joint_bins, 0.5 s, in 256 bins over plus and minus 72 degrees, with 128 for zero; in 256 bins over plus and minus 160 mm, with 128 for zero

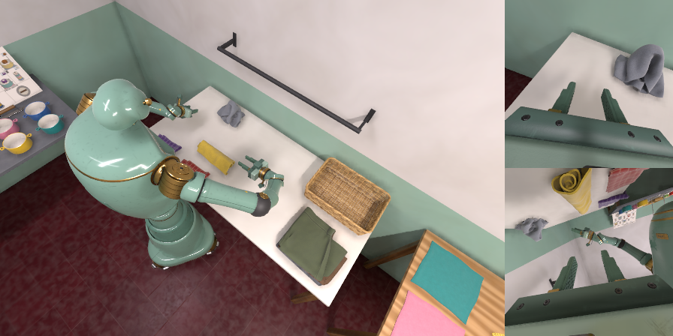R joints 58 56 -95 72 -28 80 35, 422 -226 193, 0 98 -18, -100 1 8, 45. L joints 42 49 -77 95 8 -63 111, 541 309 106, 80 16 -58, 19 -98 0, 49. Torso joints 428. Base. Camera -123 -659 1288, 42 29 -86, 64 -76 6

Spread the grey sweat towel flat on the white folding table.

128 128 128 128 128 128 128 105 128 128 128 128 128 128 128 113 128 131 127 111
